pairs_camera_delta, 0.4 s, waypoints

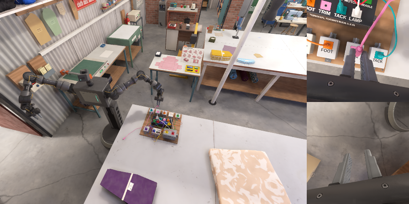R -1264 174 1485, 2 67 74, 84 -42 36, 27. L 62 43 1731, -10 91 41, -96 -19 18, 12. Base. Camera 2391, -1 -66 -75

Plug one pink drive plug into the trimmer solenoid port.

R: position x=+0 y=+1 z=-1 rotation rx=+0.0 ry=-0.1 rz=+0.0 | L: position x=+1 y=+34 z=+42 rotation rx=-21.2 ry=-4.2 rz=+3.9 grip=-12 | base forward=+0 left=+0 turn_left=+0.0
